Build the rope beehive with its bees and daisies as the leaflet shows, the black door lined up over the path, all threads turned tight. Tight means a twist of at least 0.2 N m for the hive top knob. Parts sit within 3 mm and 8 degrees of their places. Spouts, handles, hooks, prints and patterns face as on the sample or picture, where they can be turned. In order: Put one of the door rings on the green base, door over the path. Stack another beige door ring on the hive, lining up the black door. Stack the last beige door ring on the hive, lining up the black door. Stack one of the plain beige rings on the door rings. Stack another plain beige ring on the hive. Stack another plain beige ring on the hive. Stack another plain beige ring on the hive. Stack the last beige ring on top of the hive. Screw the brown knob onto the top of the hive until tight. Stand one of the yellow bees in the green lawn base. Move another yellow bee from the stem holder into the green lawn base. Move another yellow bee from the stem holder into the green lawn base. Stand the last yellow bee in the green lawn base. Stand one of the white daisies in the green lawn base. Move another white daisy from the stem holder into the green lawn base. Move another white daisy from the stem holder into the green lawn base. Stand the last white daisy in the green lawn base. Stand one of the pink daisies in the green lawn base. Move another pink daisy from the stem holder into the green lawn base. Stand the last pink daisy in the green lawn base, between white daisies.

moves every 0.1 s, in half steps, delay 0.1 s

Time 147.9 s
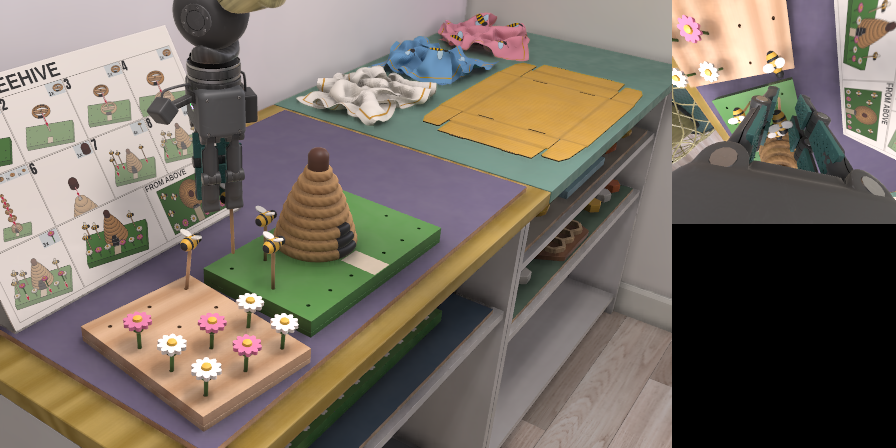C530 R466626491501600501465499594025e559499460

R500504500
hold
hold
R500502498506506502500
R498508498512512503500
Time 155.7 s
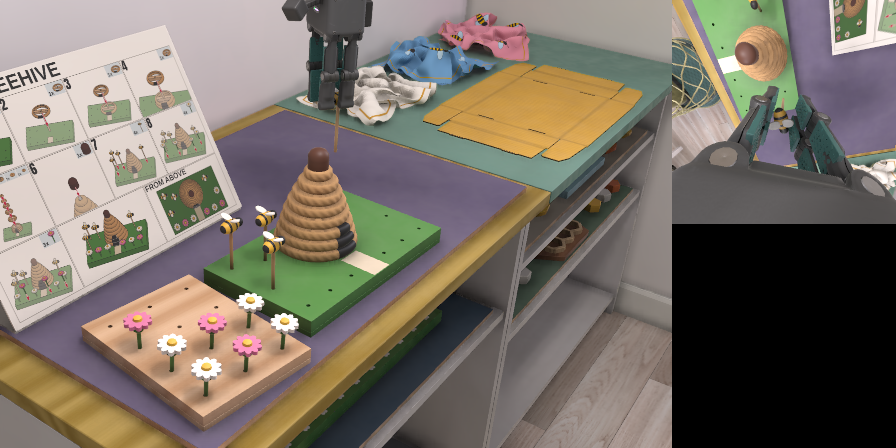C530 R503611536499600497461503592026e588483489

R502594504e457534523
R500568500
R502542498500502500500
R502518498
hold
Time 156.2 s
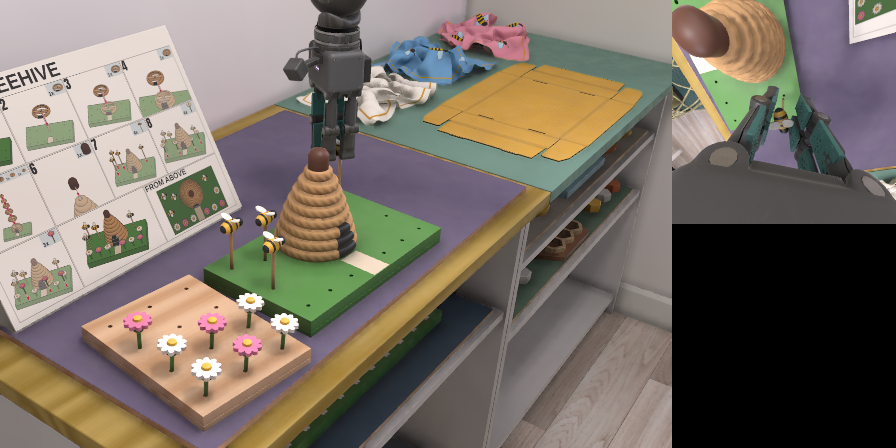C530 R503627536501600497463503593026e580489492

hold
R500504500
R498510498500500502500
R498514498
R500514500
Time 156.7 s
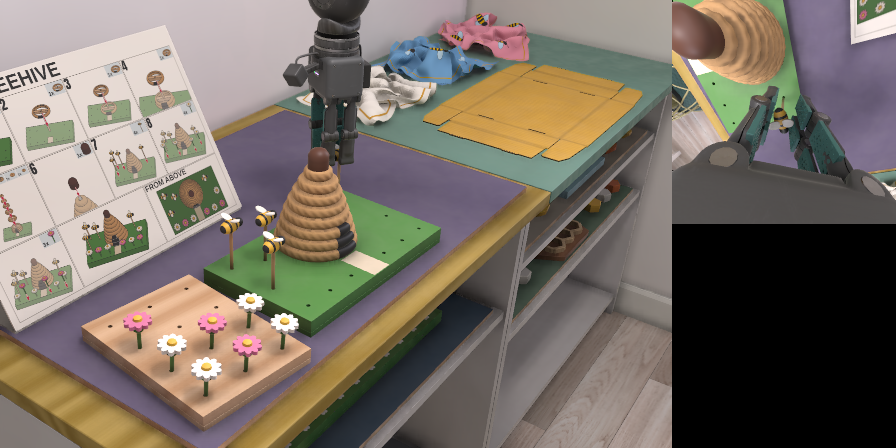C530 R503629536500600497463502593026e580490493

R500516500
R500516500
hold
hold
hold
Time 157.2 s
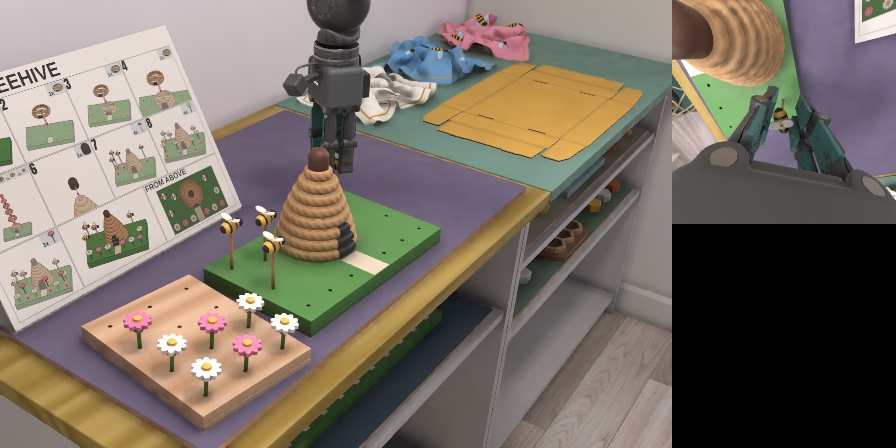C530 R503632536500600497463502593026e578491494

R500510498
R500518498
R500522500
R500520500
R500514500
hold
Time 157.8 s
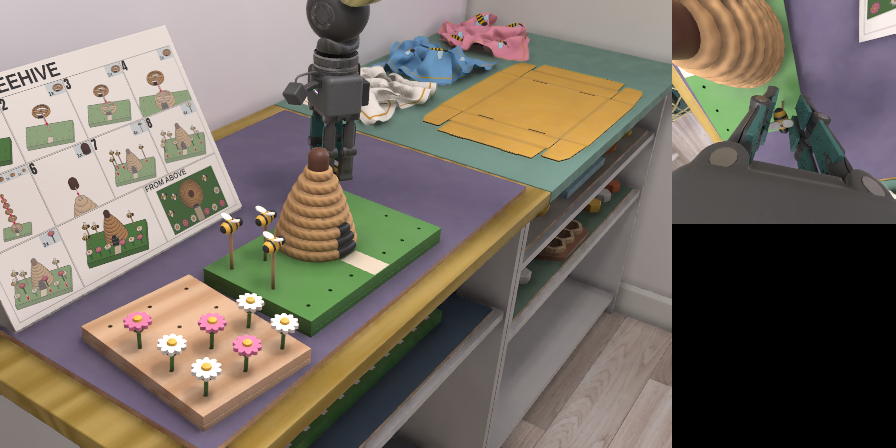C530 R503635537500600498463502593025e576493494

hold
R502506498498500500512
R502502498
R500500498
R500496500500500500500
